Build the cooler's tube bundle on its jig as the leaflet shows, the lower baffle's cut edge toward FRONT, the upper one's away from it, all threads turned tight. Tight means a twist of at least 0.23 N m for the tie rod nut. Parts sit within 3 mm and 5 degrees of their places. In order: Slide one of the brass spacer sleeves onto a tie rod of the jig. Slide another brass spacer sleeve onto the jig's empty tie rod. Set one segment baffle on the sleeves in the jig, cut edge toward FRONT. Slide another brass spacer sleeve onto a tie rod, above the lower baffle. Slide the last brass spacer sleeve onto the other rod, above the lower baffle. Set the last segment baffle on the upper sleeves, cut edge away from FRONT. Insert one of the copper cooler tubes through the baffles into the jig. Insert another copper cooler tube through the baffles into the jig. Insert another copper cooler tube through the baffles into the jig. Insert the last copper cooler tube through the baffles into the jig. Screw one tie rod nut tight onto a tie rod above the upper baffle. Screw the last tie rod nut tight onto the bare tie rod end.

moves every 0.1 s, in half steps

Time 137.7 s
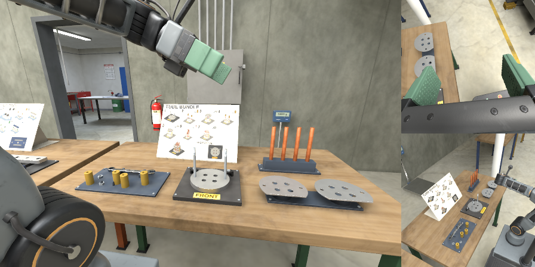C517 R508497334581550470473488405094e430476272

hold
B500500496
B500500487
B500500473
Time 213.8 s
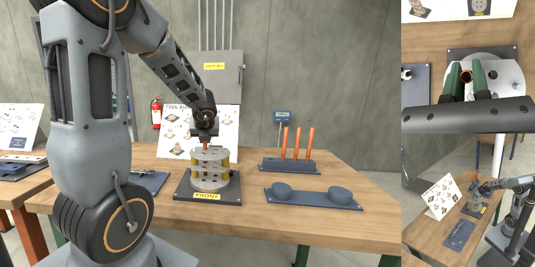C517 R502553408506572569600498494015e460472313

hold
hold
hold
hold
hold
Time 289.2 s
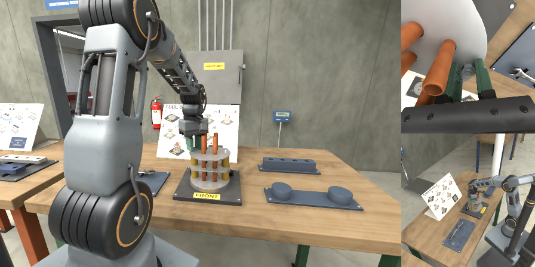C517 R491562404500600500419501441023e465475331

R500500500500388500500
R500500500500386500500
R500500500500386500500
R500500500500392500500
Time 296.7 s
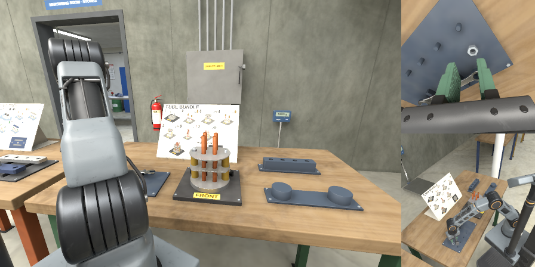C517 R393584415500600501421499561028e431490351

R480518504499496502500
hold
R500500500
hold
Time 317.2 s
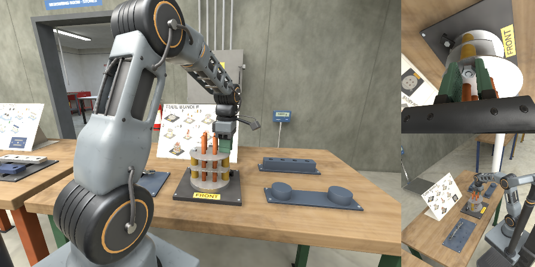C517 R520562399501600501472501404023e475478334

R501498498500428500500
R500498500500454500500
R500500500500474500500
R500502500500488500500
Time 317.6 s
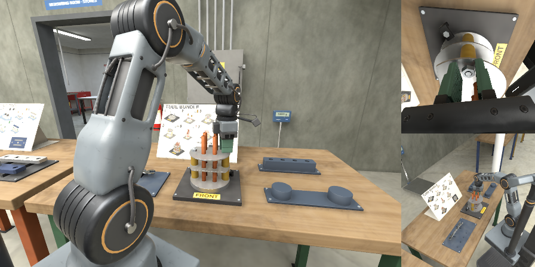C517 R520561399501600501510500400023e475478334

hold
R500500500
R500498500500500500477
hold
R500500500
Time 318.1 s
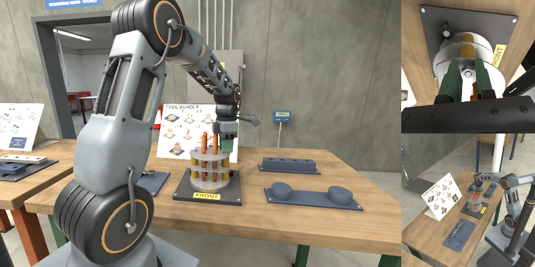C517 R520561399501600501512500401019e475478334

hold
R500500500500508500500
R500500500500546500500
R500500500500588500500
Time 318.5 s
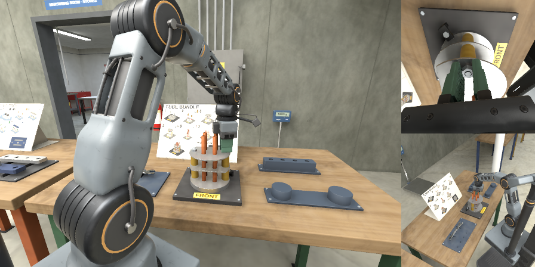C517 R520561398501600500499500400016e475478334

R500500500500610500500
R500500500500614500500
R500500500500616500500
R500500500500614500500
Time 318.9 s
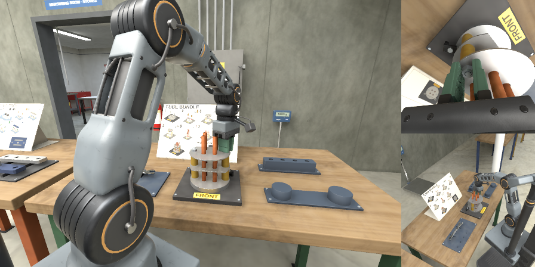C517 R520561398500600500426501433016e475478334

R500500500500614500500
R500500500500614500500
R500500500500614500500
R500500500500614500500
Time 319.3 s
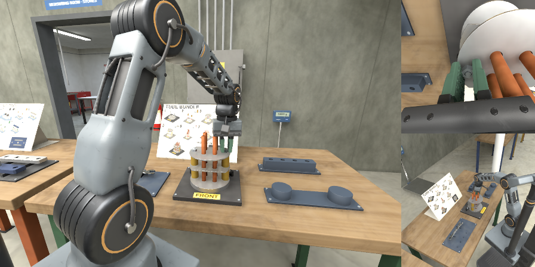C517 R520562398500600501400500510016e475478334

R500500500500614500500
R500500500500614500500
R500500500500614500500
R500500500500614500500
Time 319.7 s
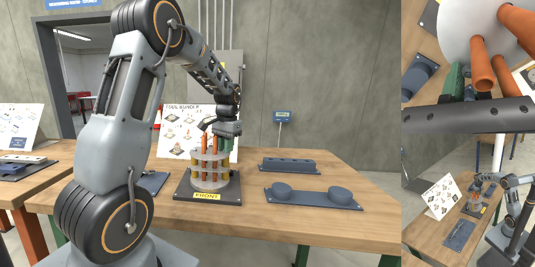C517 R520562398500600501440500580016e475478334

R500500500500614500500
R500500500500616500500
R502500501500614500500
R502500501500614500500
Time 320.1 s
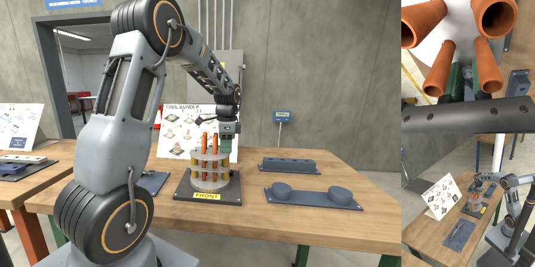C517 R520562398500600501520499598016e475478334

R500500500500614500500
R500500500500614500500
R500500500500614500500
R500500500500614500500
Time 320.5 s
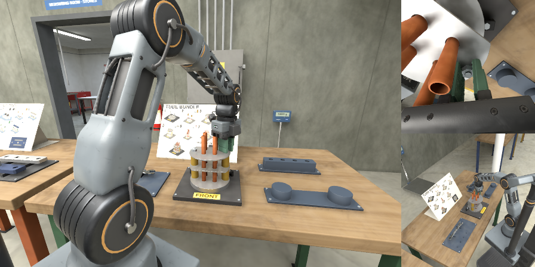C517 R520562399500600501586499551016e475478334

R500500500500614500500
R500500500500612500500
R500500500498594499500
R500500500498570499510
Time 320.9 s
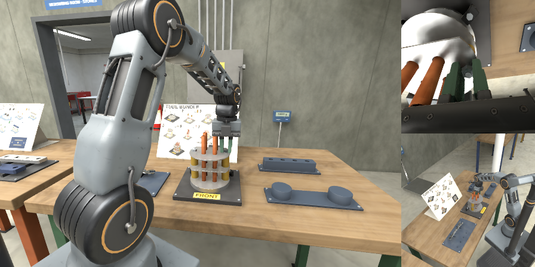C517 R520562399501600501597499476016e475478334

R500500500500538500507
R500500500500514500500
hold
hold
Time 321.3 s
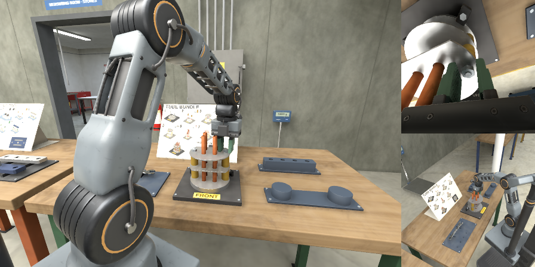C517 R520562399501600500591500460023e475478334

hold
hold
hold
R500500500500454500500
R500500500500408500500
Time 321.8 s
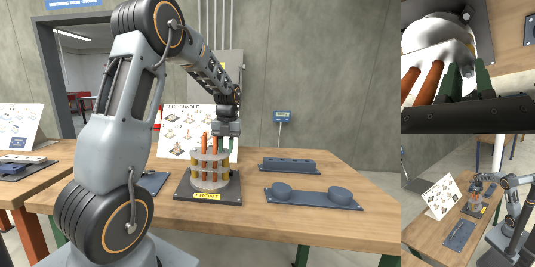C517 R520562399501600500598499481023e475478334

R500500500500390500500
R500500500500388500500
R500500500500386500500
R500500500500386500500
